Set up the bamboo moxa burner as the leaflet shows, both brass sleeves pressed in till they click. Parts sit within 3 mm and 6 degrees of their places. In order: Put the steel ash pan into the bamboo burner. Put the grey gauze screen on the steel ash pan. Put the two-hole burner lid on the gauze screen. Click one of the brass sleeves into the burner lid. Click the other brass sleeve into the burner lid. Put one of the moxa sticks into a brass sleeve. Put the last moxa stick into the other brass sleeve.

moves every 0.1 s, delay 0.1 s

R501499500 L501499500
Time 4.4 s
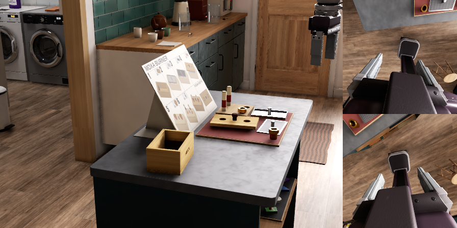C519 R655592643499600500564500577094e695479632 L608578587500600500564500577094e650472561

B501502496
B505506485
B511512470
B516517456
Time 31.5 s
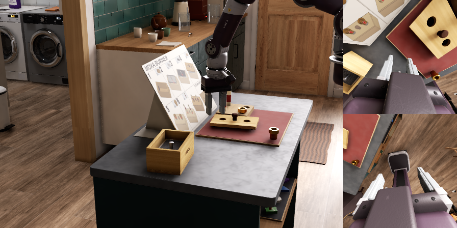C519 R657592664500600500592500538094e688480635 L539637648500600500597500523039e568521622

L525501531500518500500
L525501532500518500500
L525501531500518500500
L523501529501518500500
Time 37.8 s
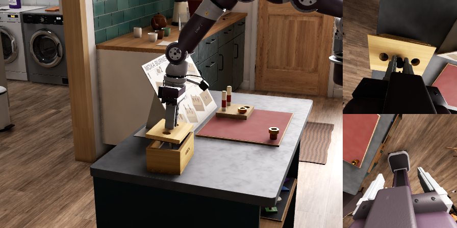C519 R657592664500600500592500538094e688480635 L498631597490599497529505595021e552523589

L501508500500500499500
L503506501
L504501502501500500500
L504501501501500498500
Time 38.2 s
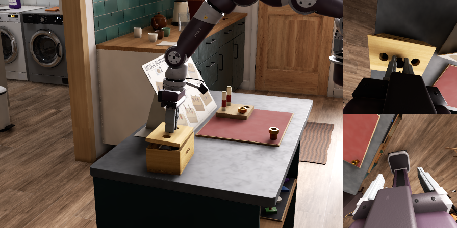C519 R657592664500600500592500538094e688480635 L498634597491600498529505595021e551526589

L502503499501500495500
L500504498502500494500
L499504498502500494500
L500502499
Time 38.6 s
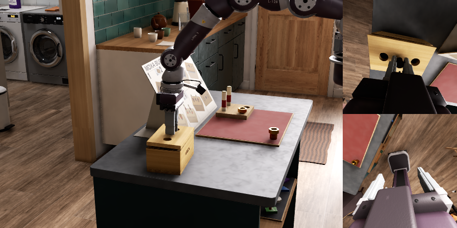C519 R657592664499600500592500538094e688480635 L498636597499600500530501596021e550529589

hold
hold
L501497500500500500500
L501498499
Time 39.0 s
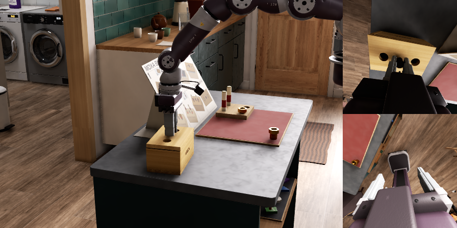C519 R657592664499600500592500538094e688480635 L498636597500600500530500595021e549531588

L501499499500500500515
hold
hold
hold
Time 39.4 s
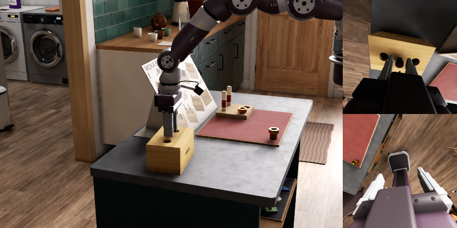C519 R657592664500600500592500538094e688480635 L498636597501600500530500595036e549532588

L502492500
L503480501
L511475508
L523477520500501500503
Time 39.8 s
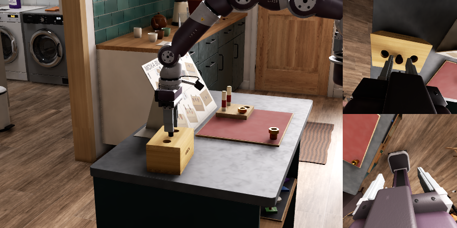C519 R657592664500600500592500538094e688480635 L498631598500600500530500596036e550528588

L532486530500502500504
L536497534500502499500
L537504536500502499500
L535506537501502500500
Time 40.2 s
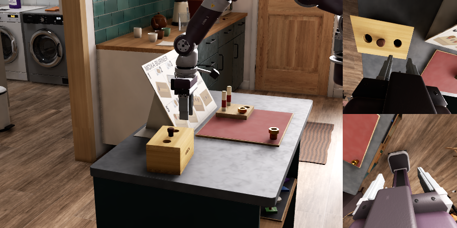C519 R657592664500600500592500538094e688480635 L512627611500600500532500595040e556517595

L534506538501502500503
L534506539500502499500
L533506540500502499500
L531506541501503500500
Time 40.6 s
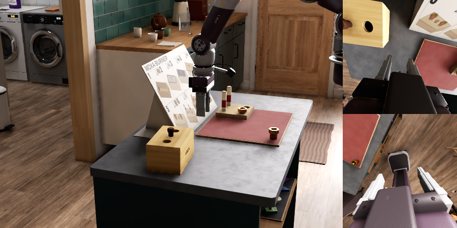C519 R657592664500600500592500538094e688480635 L527630627500600499535501594043e562515607

L529507542501503500504
L528507542501502500500
L528506543501502499500
L527506544501503499500
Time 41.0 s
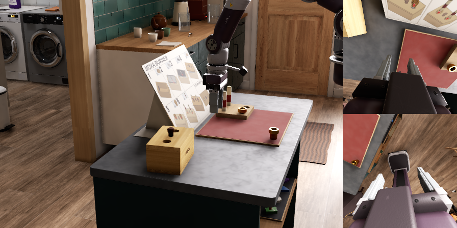C519 R657592664500600500592500538094e688480635 L540633645500600500538500592047e569517619

L526506544501503500504
L526506544500502500500
L526506544500502500500
L526506544501502500500
